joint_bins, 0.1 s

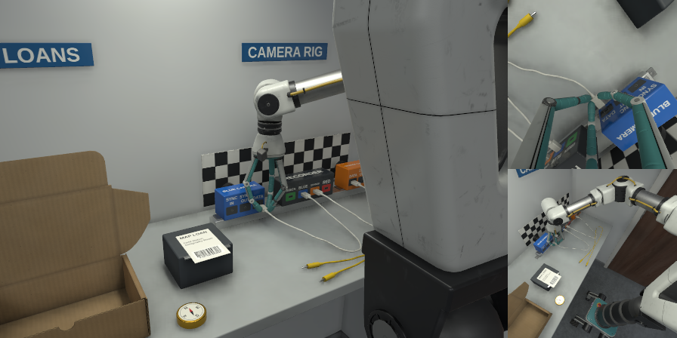R joints 79 33 -101 89 79 -72 39, 622 -148 60, 2 0 -100, 94 35 2, 11, tips 0 -9 200, 17 9 200, -7 2 200. Torso joints 468. Base. Camera -178 280 481, 85 -41 -33, -43 -90 1

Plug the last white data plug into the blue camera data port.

128 127 128 127 128 128 127 0 128 128 128 128 128 128 128 128 128 128 128 128 128
